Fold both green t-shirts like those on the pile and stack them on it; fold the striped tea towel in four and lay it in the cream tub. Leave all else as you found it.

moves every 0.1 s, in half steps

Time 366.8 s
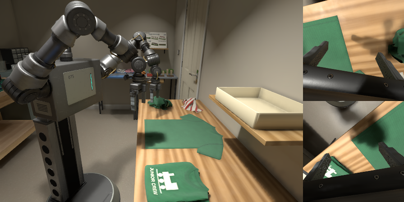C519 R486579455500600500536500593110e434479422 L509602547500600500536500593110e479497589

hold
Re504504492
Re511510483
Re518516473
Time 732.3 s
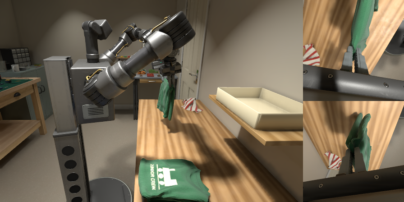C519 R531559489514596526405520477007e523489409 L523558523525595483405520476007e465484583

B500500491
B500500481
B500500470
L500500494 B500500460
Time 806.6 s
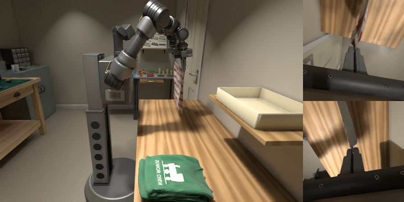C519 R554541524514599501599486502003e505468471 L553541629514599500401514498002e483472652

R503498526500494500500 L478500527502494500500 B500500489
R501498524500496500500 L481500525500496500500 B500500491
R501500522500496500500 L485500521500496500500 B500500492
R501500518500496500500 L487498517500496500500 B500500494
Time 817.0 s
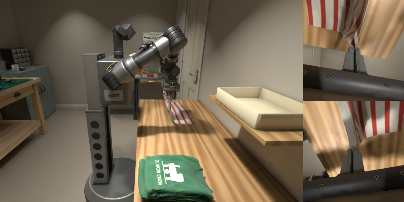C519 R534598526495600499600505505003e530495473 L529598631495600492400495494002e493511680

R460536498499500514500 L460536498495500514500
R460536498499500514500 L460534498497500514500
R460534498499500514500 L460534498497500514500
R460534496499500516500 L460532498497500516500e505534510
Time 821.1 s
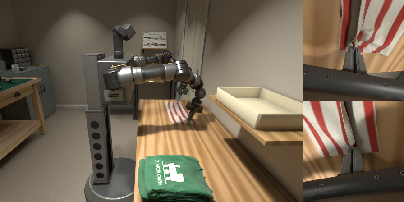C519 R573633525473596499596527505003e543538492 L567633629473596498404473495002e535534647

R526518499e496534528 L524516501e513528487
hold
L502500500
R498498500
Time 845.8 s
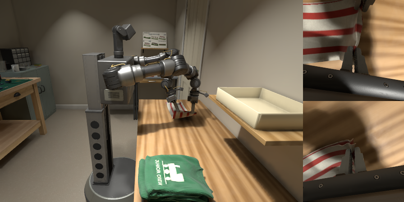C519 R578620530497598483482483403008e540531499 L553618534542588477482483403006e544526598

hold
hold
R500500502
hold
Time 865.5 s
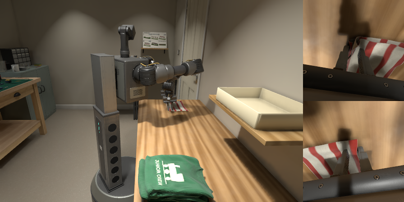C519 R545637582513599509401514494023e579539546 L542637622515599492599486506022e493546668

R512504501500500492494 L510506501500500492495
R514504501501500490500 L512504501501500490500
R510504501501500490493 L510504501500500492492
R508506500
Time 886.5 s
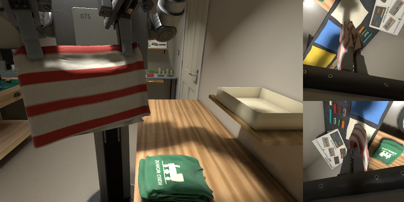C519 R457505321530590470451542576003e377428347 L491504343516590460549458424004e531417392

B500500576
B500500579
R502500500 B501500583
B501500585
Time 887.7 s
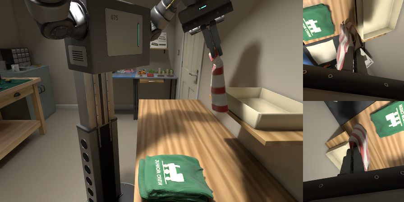C519 R543505360542591497413542527003e467428329 L554505397538590480586458473004e554417464

B501500571
B501500567
R498500498 B500500561
B500500555
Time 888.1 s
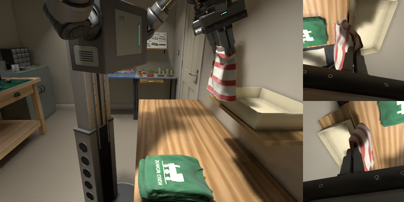C519 R562505383542591506409542507003e492428335 L565505422541590489590458492004e551417484

B500500548
B500500539
R498498498 L498500498 B500500531
B500500523
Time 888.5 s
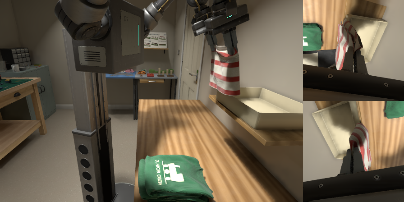C519 R570505397541591511409542496003e506428341 L569505437542590494591458503004e547417496

R498500496 L498500496 B500500516
R498500496
hold
L498498498
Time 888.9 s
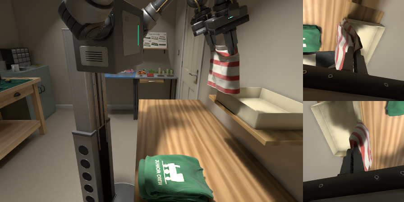C519 R572505400541590512409542494003e509428343 L569505440543590495590458506004e546417499

hold
hold
R500500500
hold
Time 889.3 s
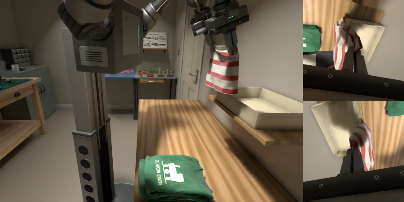C519 R571505400541590512409542494003e509428342 L569504440543590495590458505004e546417498

hold
L500500500
hold
hold
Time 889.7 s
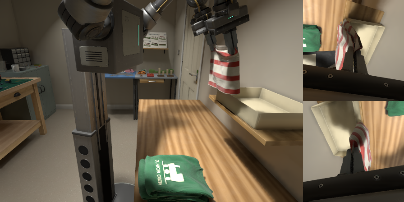C519 R571505400541590512409542494003e509428342 L569504440543590495590458505004e546417498

hold
hold
hold
hold
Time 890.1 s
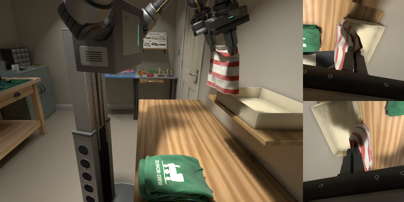C519 R571505400541590512409542494003e509428342 L569504440543590495590458505004e546417498

hold
hold
hold
hold
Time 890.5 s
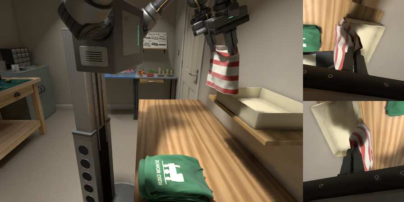C519 R571505400541590512409542494003e509428342 L569504440543590495590458505004e546417498

hold
hold
hold
hold
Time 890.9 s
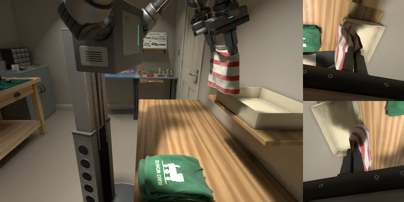C519 R571505400541590512409542494003e509428342 L569504440543590495590458505004e546417498

hold
hold
hold
hold
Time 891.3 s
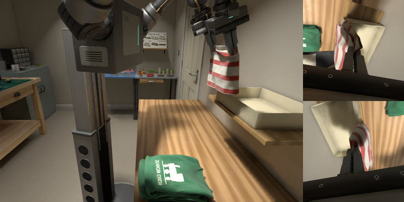C519 R571505400541590512409542494003e509428342 L569504440543590495590458505004e546417498

hold
hold
hold
hold
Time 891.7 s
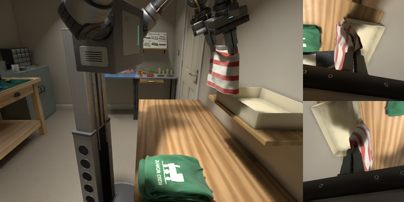C519 R571505400541590512409542494003e509428342 L569504440543590495590458505004e546417498

hold
R522498493500500496500 L520498495500500496500
R543496488500500492500 L543496488500500492500
R559496483501500490500 L561496483501500490500
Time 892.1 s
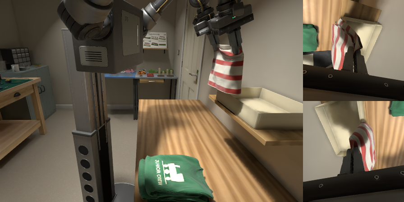C519 R575504399543590512410544494003e510429342 L572504439545589495589456505004e546417498

R563496484501500488500 L565496482501500490500
R563496484501502488500 L565498484499500490500
R561496485501502488500 L561498485499500488500
R559496487499502488500e514510509 L559496489499502488500
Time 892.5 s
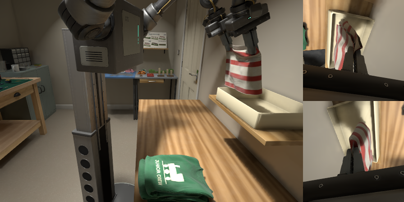C519 R586504396549586512413550495003e512432342 L584504436550586495587450506004e548420495

R559496489499500488500e516510509 L557496489501502488500e503510486
R559496489501500488500e516512509 L559498489501500490500e505510486
R561500489501500490500 L561500489501500490500e505512484
R561502487501500490500 L561500489501500490500
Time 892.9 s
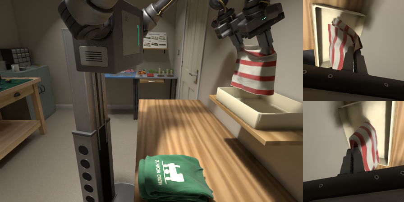C519 R599503393555583512417556495003e515434344 L597503433556583495583444505004e550422493

R561504489501500490500 L561502489501500490500
R561506491500500492500 L561506491500500492500
R558508493500500492500 L558508493498500492500
R558510493500500492500 L558510493498500492500
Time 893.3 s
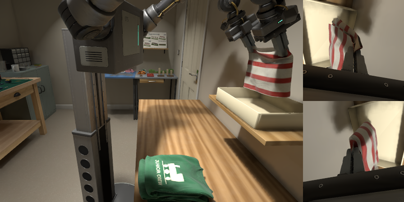C519 R610505392559580512420560495003e520439347 L608505432560579495580440505004e552427490

R558514493501500490500 L558514493501500490500
R558516493501500490500 L560516493501500490500
R560518493501500490500e523524519 L558518493501500490500
R560518493500500492500 L558516493500500492500
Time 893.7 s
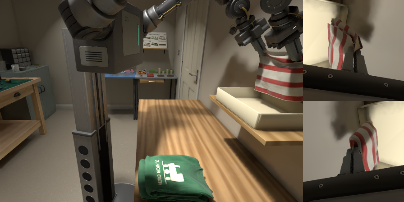C519 R622508390564576513424564495003e524444350 L619508430565576495576435505004e555432487

R556516497500500492500 L554518497500500492500
R536512498 L538510500
R516504501500500496500 L516506501
R500498500
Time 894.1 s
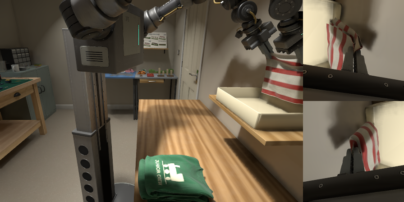C519 R628510390566574513426567496003e528448353 L626510430567574495574433505004e557436486

hold
hold
hold
hold
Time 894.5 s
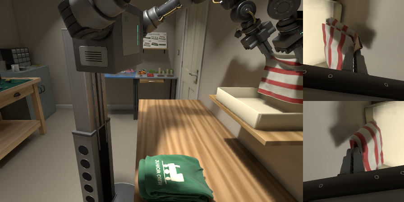C519 R628510390566574513426567496003e527448353 L625510430567574495574433504004e557436485

L502502500
hold
hold
hold
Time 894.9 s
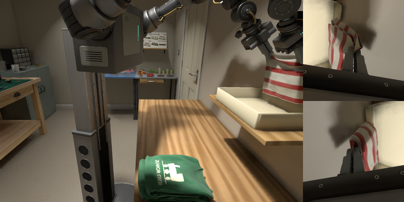C519 R628510390566574513426567496003e527448353 L626510430567574495574433504004e557437485

hold
hold
hold
hold
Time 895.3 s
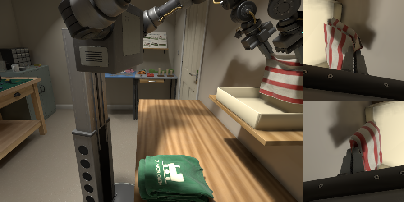C519 R628510390566574513426567496003e527448353 L626510430567574495574433504004e557437485

hold
hold
hold
hold
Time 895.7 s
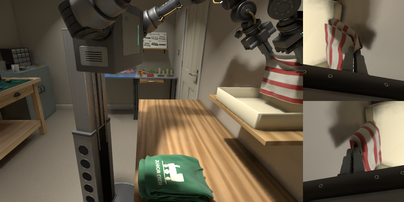C519 R628510390566574513426567496003e527448353 L625510430567574495574433504004e557437485

hold
hold
hold
hold
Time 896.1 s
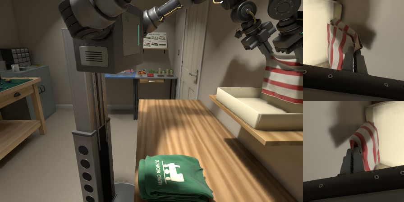C519 R628510390566574513426567496003e527448353 L625510430567574495574433504004e557437485

hold
hold
hold
hold
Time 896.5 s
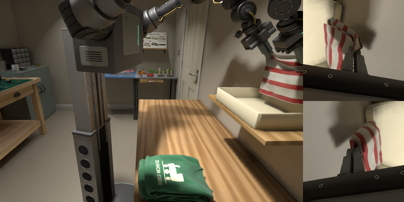C519 R628510390566574513426567496003e527448353 L625510430567574495574433504004e557437485

hold
hold
hold
R500512500 L500510500
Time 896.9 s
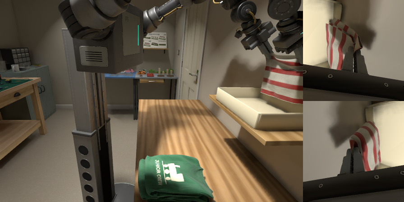C519 R628510390566574513426567496003e527448353 L625510430567574495574433504004e557437485

R502524500 L500522500
R502532500 L502532500
R504530500 L504532498e516528503
R504530500 L506530500e518530505
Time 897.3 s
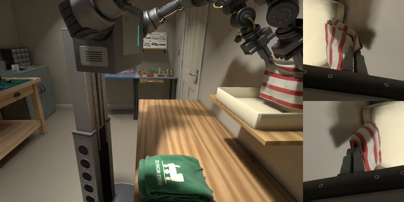C519 R628515390566574513426567496003e529451352 L626515429567574495574433504004e559440485

R506530500 L506528500e518532507
R512528503 L512526503e514528503
R518526503 L516526503e510524501
R520526503500500502500 L520526503500500502500
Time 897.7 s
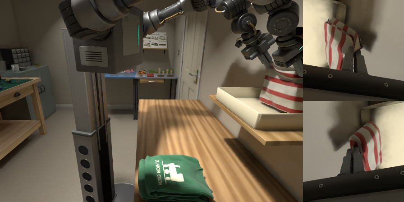C519 R631521390566574513426567496003e530454353 L628520430567574495574433504004e561445486

R520524501 L520526503
R512524501500502504500 L512526501500500504500
R500526500498500504500 L500524500500502506500
R486524499498500506500 L486524499500500508500
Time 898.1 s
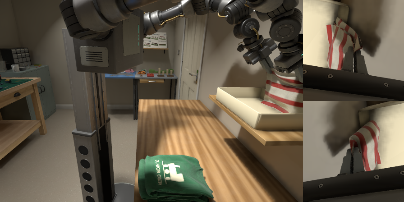C519 R633526390564576512424565495003e533458357 L630526430564576495577436504004e563449485

R476522499500500508500 L476520499500500508500
R470518498499500510500 L470518498499500510500
R468516498499500512500 L468516498499500510500
R466512498499500514500 L468514498499500512500
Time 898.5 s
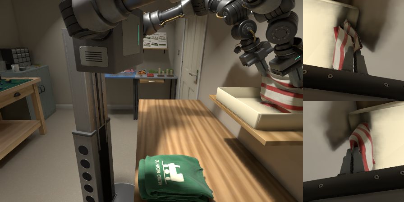C519 R627529390559580512420560495003e532458355 L625529429560580495580441505004e563450486

R466510500499500514500 L466512498499500512500
R466510498499500512500 L466512498499500514500
R468512498499500512500 L466514498499500512500
R468516498499500512500e498492500 L470516498499500512500
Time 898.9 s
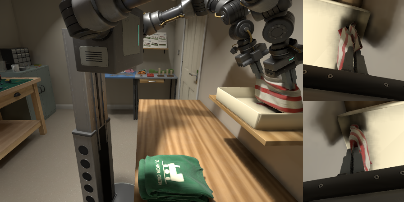C519 R621531390552585512415553495003e531457354 L619532429553585494585447505004e564450486

R472518498499500512500 L470518498499500512500
R472522498499500514500 L472520498499500514500
R472522498499500514500 L472522500499500512500e502504500
R474522499499500514500 L474522501499500512500e502504500
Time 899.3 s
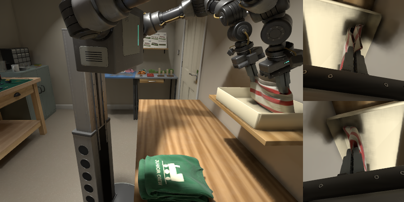C519 R616535389545589511411545495003e531456354 L613536429546589494589454505004e564451487

R474522499499500512500 L474522499499500512500
R474524499499500514500 L476522497499500514500
R474526499499500514500 L476524499499500514500
R478526499499500514500 L478526501499500514500
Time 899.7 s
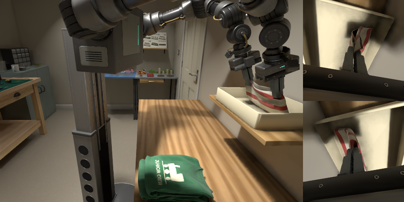C519 R612539389538592511408539495003e532457355 L609539428539592494592461505004e565453487

R478526499499500512500 L478528501499500514500
R480526501499500512500 L480528499499500514500
R480526501499500512500 L480526499499500512500
R486518499499500510500 L486518499500500508500
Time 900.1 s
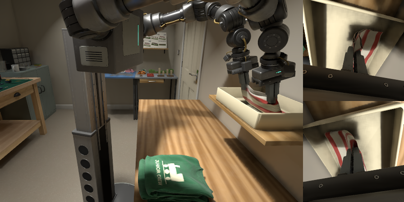C519 R608545389530595510405530495003e533460356 L605545428531595493595470505004e566457487

hold
hold
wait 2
R498502500 L498502500
R498506500 L496506500
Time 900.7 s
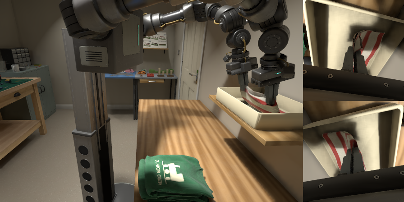C519 R607545389529595510404529495003e533460356 L605546428530595493595470505004e566457487

R496512500 L494510500
R494512500 L494512500500500502500
R494512500 L496512500
R494512500 L496512500
